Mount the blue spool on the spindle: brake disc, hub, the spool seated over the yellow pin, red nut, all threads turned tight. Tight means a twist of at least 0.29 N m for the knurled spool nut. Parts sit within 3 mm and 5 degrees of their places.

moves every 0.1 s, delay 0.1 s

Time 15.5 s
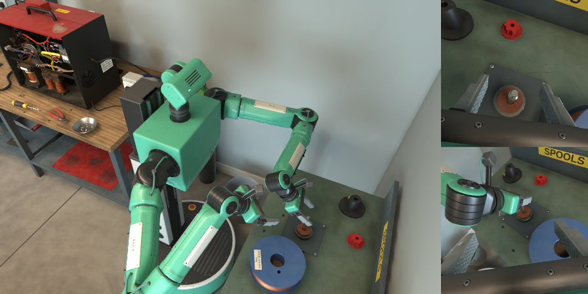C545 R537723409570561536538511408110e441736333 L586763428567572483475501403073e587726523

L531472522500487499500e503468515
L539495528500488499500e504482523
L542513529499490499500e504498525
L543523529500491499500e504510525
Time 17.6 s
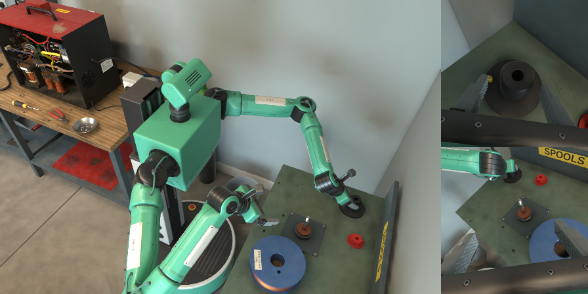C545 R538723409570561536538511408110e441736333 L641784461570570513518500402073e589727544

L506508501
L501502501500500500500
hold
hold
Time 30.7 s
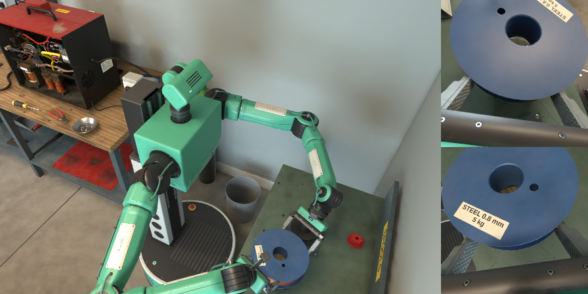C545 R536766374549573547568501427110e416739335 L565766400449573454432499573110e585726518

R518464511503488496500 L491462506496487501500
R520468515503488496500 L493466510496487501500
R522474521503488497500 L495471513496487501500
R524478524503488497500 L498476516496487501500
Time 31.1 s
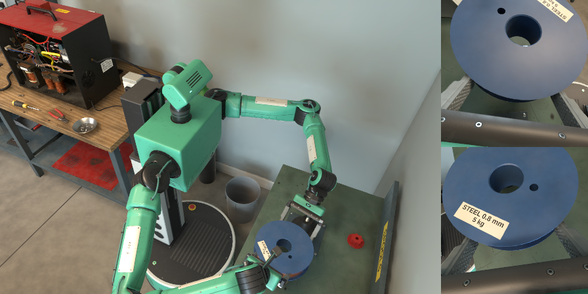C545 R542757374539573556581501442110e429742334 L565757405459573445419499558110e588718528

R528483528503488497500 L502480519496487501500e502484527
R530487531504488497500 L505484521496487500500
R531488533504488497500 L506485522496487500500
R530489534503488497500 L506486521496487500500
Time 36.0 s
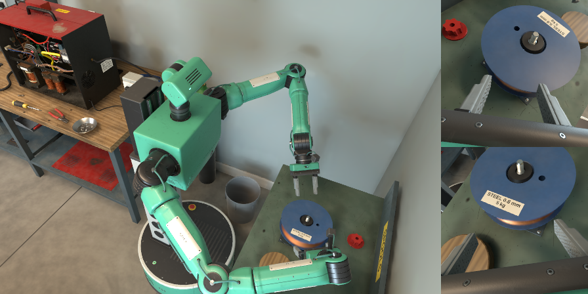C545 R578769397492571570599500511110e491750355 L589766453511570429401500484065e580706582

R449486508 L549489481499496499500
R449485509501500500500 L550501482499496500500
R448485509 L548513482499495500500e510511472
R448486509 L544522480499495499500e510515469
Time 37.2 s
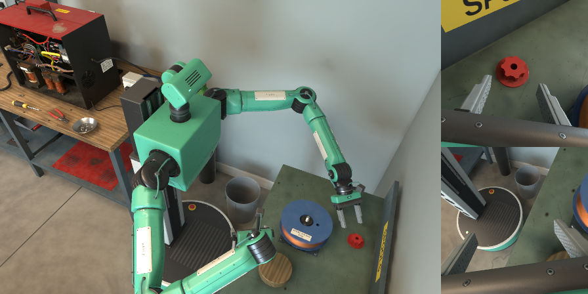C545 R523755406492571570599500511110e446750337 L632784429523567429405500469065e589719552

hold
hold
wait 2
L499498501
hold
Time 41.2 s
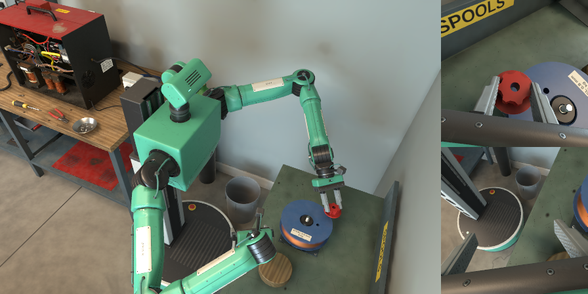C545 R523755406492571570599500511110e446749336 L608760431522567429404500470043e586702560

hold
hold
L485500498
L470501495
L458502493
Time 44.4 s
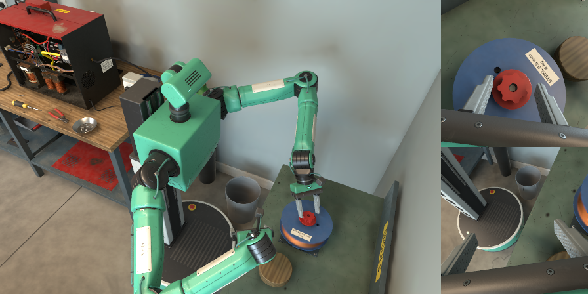C545 R523755406492570570599500511110e446749336 L583762427517581444404500470060e586696547

L498497500504500501500
L498498499504500501500
L498498498505500501500
L496499495509499502500
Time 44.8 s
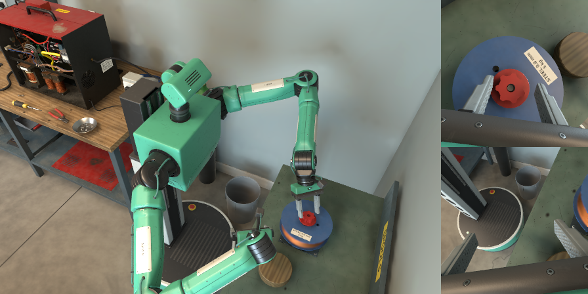C545 R523755406492571570599500511110e446749336 L583762426515585450404500470060e586693544

L493500491513499504500
L491501488516500505500
L491501488517500505500
L492500490514500504500
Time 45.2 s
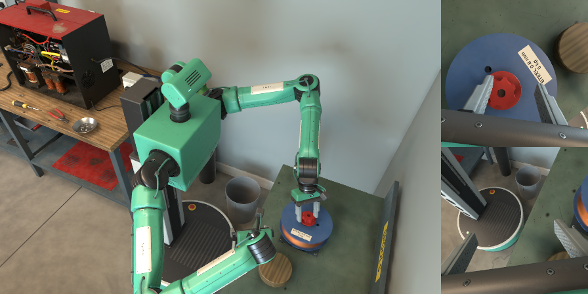C545 R523755406492571570599500511110e446749336 L580762422510594468405500470060e584690531

L494499494510500502500
L497499499505500501500
L499499501
hold
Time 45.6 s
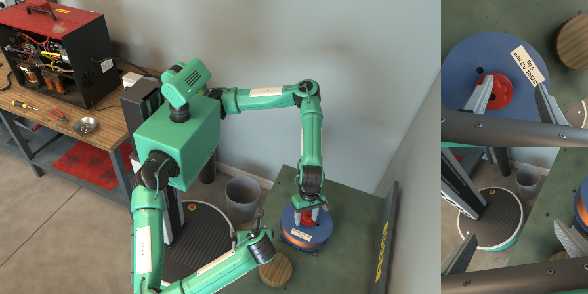C545 R523755406492570570599500511110e446749336 L578762419506598481405500470060e582689520

hold
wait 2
L498505502
L496511502
L491508503499501500500
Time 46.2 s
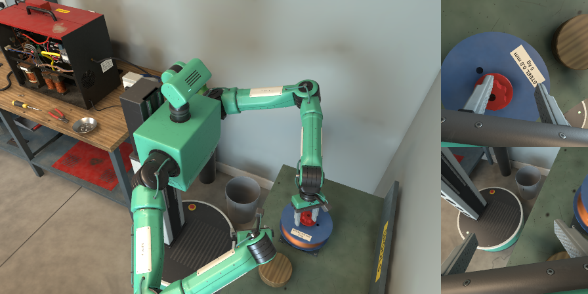C545 R523755406492570570599500511110e446749336 L578763419506598481405500470060e582690520

L485505505
L484505511
L489505516
L497505519
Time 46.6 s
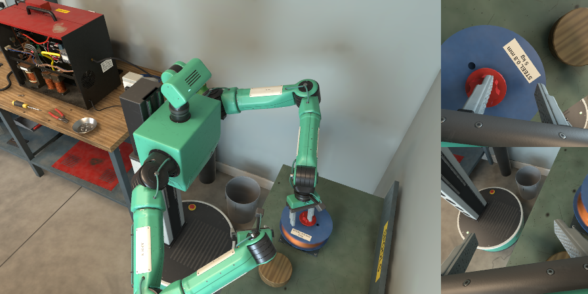C545 R523755406492570570599500511110e446749336 L574764420508598480404502471060e582689521

L505505518
L512505513e503504510
L517505506
L517505497
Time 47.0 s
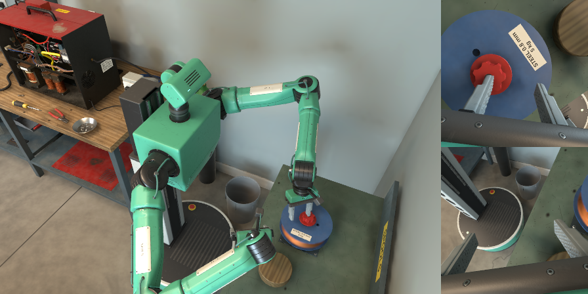C545 R523755406492571570599500511110e446749336 L575764426507598479404501471059e583689527

L513506490
L505506485
L497505484
L489505487
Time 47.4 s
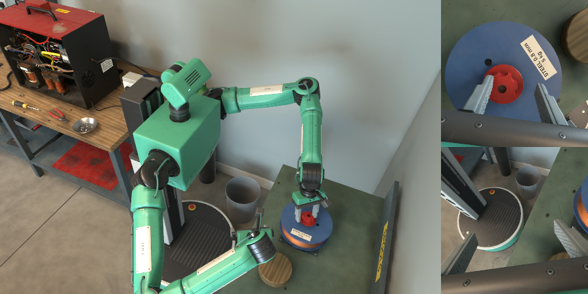C545 R523755406492571570599500511110e446749336 L580764423507598480405501470060e583690524

L483505492
L480505501
L482505509
L489505515
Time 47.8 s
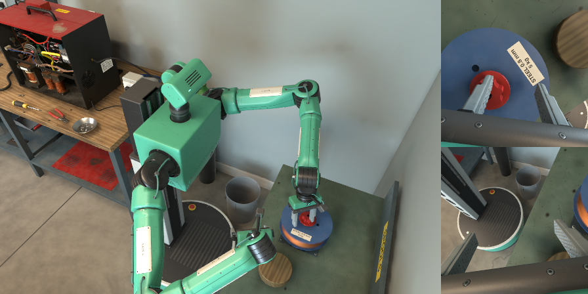C545 R523755406492570570599500511110e446749336 L575765420508598480405502470060e582689520

L496505518
L505505517
L511505514
L516505506
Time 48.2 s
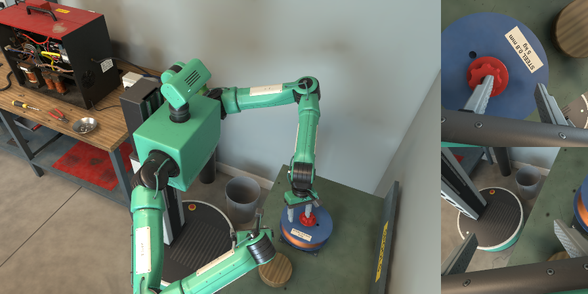C545 R523755406492570570599500511110e446749336 L574765425508598479404501471059e583689525

L517505498
L513505489
L506506484e498504484
L497505484e497502483
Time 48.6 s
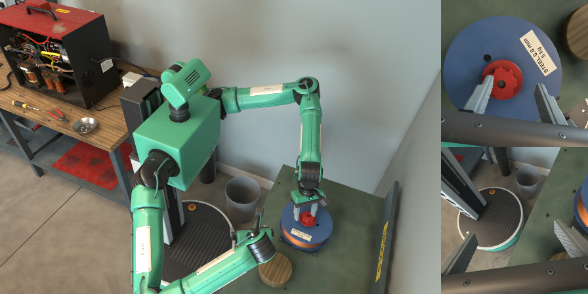C545 R523755406492571570599500511110e446749336 L580765425507598480405501470060e583690526

L489505487e498504485
L483505494
L481505501
L483505509
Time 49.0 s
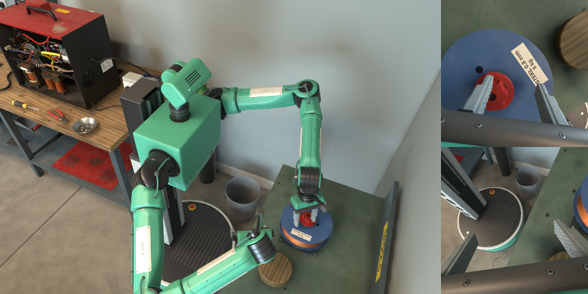C545 R523755406492570570599500511110e446749336 L577765419508598480405502470060e582689520

L488505515
L496505518
L504505518
L512505513
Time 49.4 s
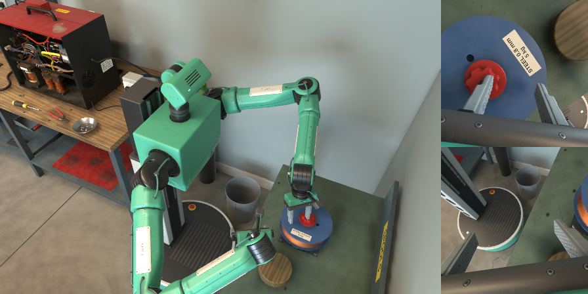C545 R523755406492570570599500511110e446749336 L573765423508598479404502471060e583688524

L517505507
L517505497
L513506490
L505506485
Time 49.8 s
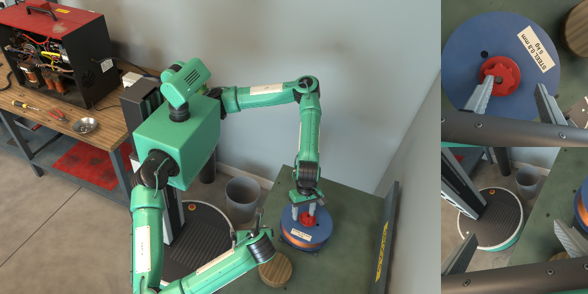C545 R523755406492571570599500511110e446749336 L578765426507598480404501471060e583690527

L497506483
L489505487
L483505493
L481505501
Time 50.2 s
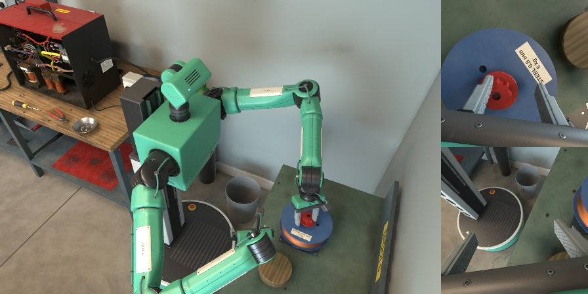C545 R523755406492571570599500511110e446749336 L579765420508598481405502470060e582690521

L482505509
L489505515
L496505518e503501514
L505505517
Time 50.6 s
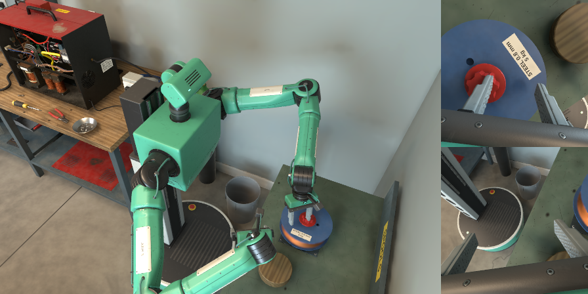C545 R523755406492570570599500511110e446749336 L573765422508598480404502471060e582689522

L511505514
L516505506
L518505498
L513506490
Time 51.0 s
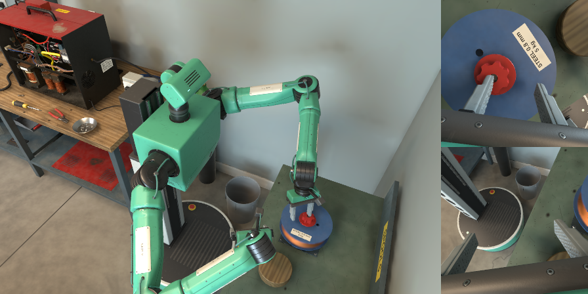C545 R523755406492571570599500511110e446749336 L576765426507598480404501471059e583689527

L506506484
L497505484
L489505487
L483505493
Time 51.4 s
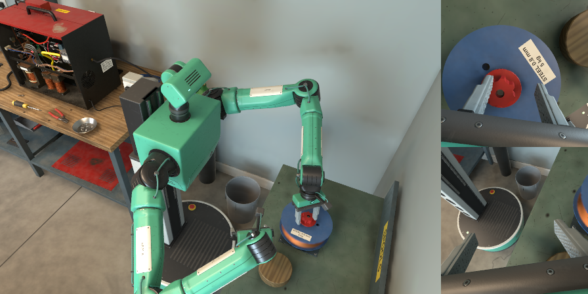C545 R523755406492571570599500511110e446749336 L580766421507598480405501470060e583690522

L480505501
L483505509
L489505515
L497505518
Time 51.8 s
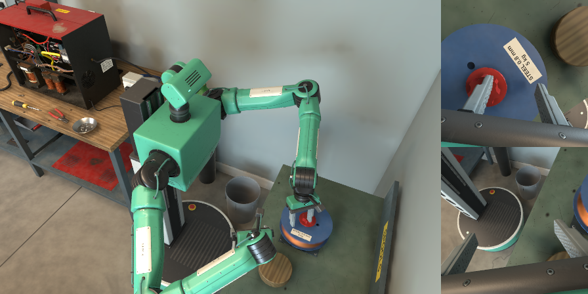C545 R523755406492570570599500511110e446749336 L574766420508598480404502471060e582689521

L505505518
L512505514
L517505507
L517505497e501506496
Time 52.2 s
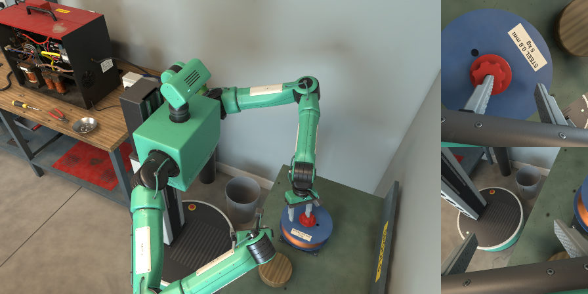C545 R523755406492571570599500511110e446749336 L575766426507598479404501471059e583689527

L513506489
L505505484
L497505484
L489505487
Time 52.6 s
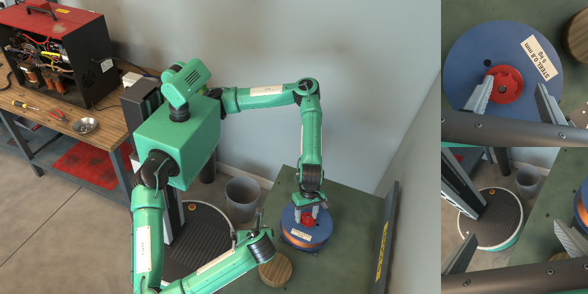C545 R523755406492571570599500511110e446749336 L580766423507598480405501470060e583690524

L483505492
L480505500
L481505507
L486504515
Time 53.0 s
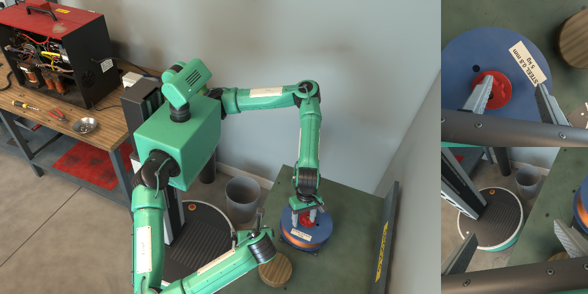C545 R523755406492570570599500511110e446749336 L576766420508598480405502470061e582689520

L492504519
L497505516
hold
L499505505
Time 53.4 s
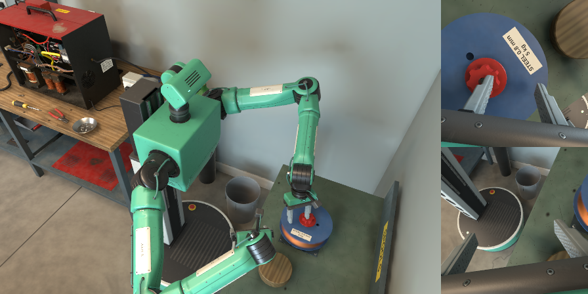C545 R523755406492570570599500511110e446749336 L573766424508597479404502471060e583689524

hold
L499504504
L499499504503499502500
L500494503506499503500
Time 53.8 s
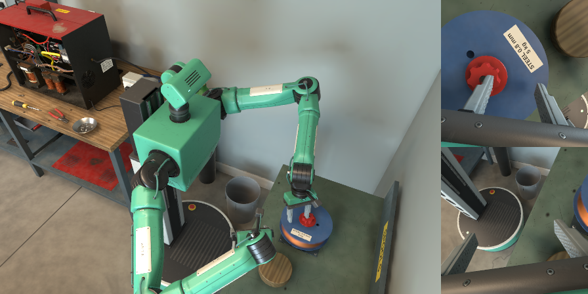C545 R523755406492570570599500511110e446749336 L573766424507597479404501471060e583689525

L501492501505499503500
L503494502504499502500
L510497504505500502500
L517499506507500502500
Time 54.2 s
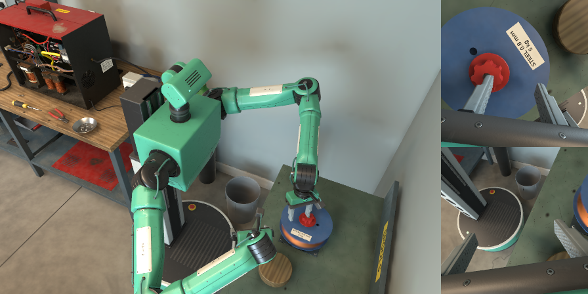C545 R523755406492570570599500511110e446749336 L574764425504599486405500470060e582688523

L520501506508500502500
L518502506508500502500
L512504505505500501500
L506507503502500500500
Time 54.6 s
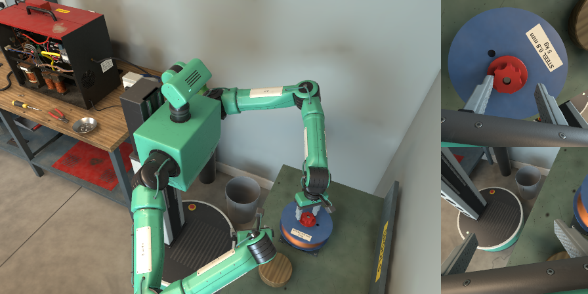C545 R523755406492571570599500511110e446749336 L581764427501600497404500470060e582690520

L502512502501500500500
L500516502e501508494
L500511501e500504495
L500503501
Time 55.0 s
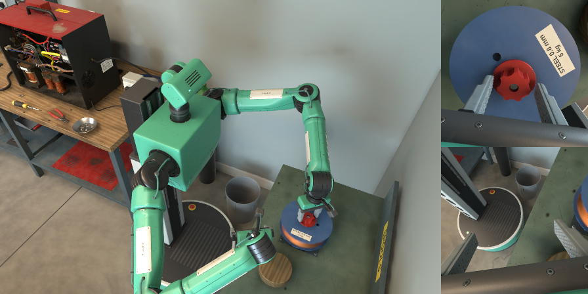C545 R523755406492571570599500511110e446749336 L583770428500600500405500470060e582693518

hold
hold
hold
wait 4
L500500501500500500460
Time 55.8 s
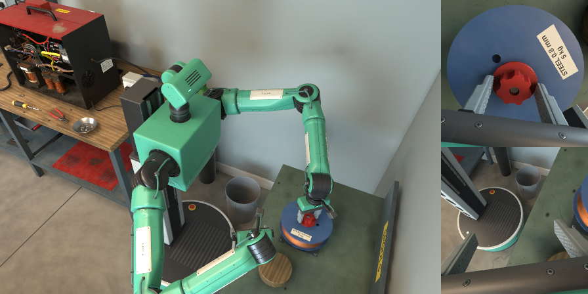C545 R523755406492570570599500511110e446749336 L583771428500600500405500470060e582693518

L500499501500500500460
L500499501500500500460
L500499501500500500490
L500499501500500500490
L500499501500500500490
hold
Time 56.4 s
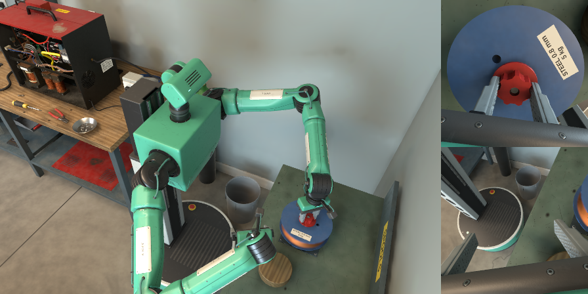C545 R523755406492570570599500511110e446749336 L583771428500600500405500470043e582693518

hold
L500499502500504500500
L500499502500510500500
L500499501500516500500
L500499502500500500500
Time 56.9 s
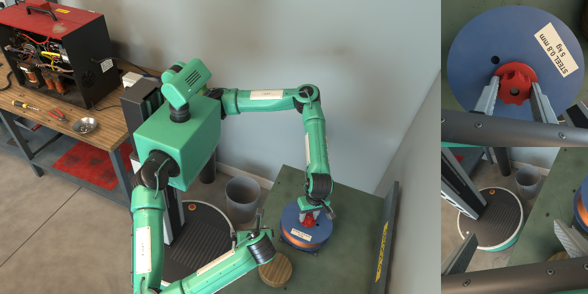C545 R523755406492570570599500511110e446749336 L583771428500600500402500478043e582693518

L499499502
hold
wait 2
L499499502500500500500
L499499502500504500500
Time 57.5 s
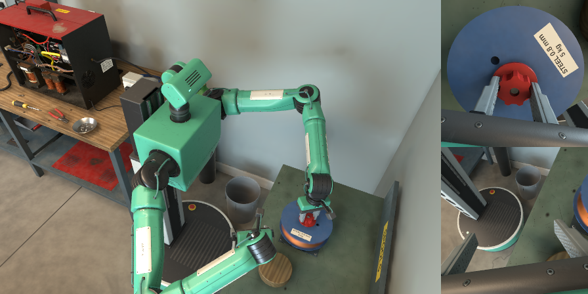C545 R523755406492570570599500511110e446749336 L583771427500600500403500476042e583693518

L499499502500507500500
L500499502500506500500
hold
hold
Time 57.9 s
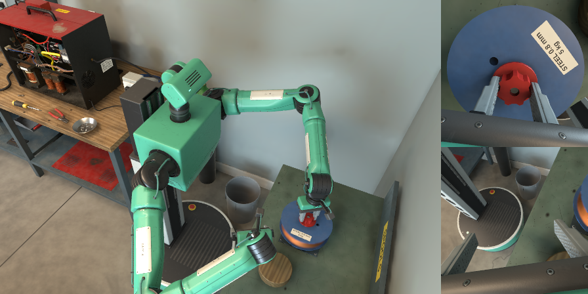C545 R523755406492570570599500511110e446749336 L583771428500600500402500482042e583694518

L500499502500508500500
L500499502500515500500
L500499502499518500500
L499499501499518500500
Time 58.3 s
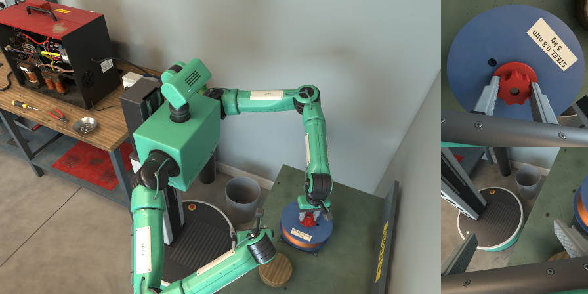C545 R523755406492570570599500511110e446749336 L583771428500600500400500492042e583694518

L500499501500498500500
hold
hold
hold
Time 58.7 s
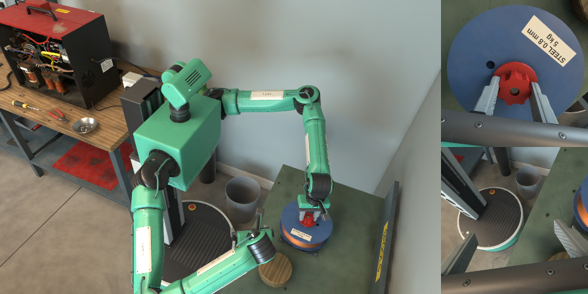C545 R523755406492570570599500511110e446749336 L583771428500600500400500499042e583695518

hold
L500499502500501500500
L500499502500505500500
L500499502500506500500
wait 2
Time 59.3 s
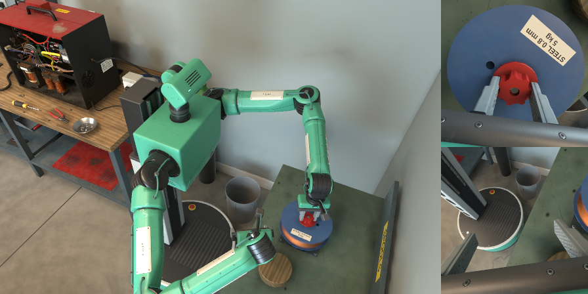C545 R523755406492570570599500511110e446749336 L583771428500600500400500501042e583695518

L500499501500503500538
hold
L499499502500503500500
hold
